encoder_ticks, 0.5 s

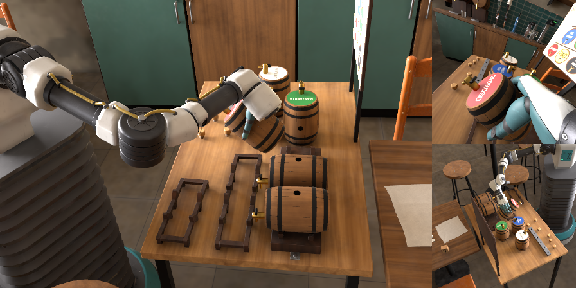R joints 2 77 89 114 -51 -26, 459 -479 158, 5 38 -93, 95 27 17, 96, tips 16 -14 122, 21 107 123, 3 106 126, -13 105 122, -28 100 104. Torso joints 318. Base. Camera -407 -1150 918, 58 55 -60, 63 -77 -10
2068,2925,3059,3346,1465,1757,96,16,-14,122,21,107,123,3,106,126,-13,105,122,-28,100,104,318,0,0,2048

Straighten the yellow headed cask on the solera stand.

2155,2861,3048,3092,1413,1684,90,15,38,120,20,70,128,4,79,126,-12,90,124,-28,100,104,318,0,0,2048
